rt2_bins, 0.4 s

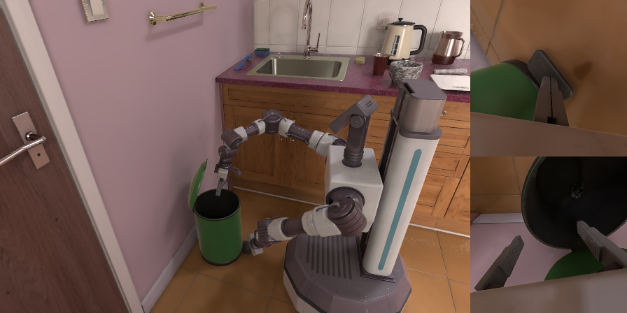R 645 -182 401, 25 2 -97, -12 99 -1, 104. L 498 -136 14, 49 -35 -79, -46 67 -58, 0. Camera 215 979 1340, 24 -82 -52, -97 -25 -5

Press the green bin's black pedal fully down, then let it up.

0 122 62 129 128 128 128 0 128 128 131 128 128 128 255
